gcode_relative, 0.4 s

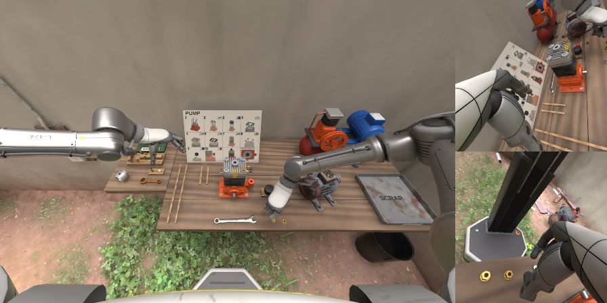R 402 -201 85, 0 0 -100, -77 64 0, 15, tips 16 29 122, 18 73 124, 7 46 80, -11 44 71. L 548 234 280, 0 0 -100, -62 79 0, 104, tips 9 10 133, 25 -111 135, 7 -113 136, -11 -113 132. Base. Head 0 49. Camera 134 0 781, 66 0 -75, 0 -100 0

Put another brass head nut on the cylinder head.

T1 G91 G1 X-4.6 Y-4.7 Z-38.2 A0.4 B-0.4 C22.7 S14.7
T2 G91 G1 X0.3 Y0.5 Z-0.3 A0.0 B0.0 C0.0 S103.1
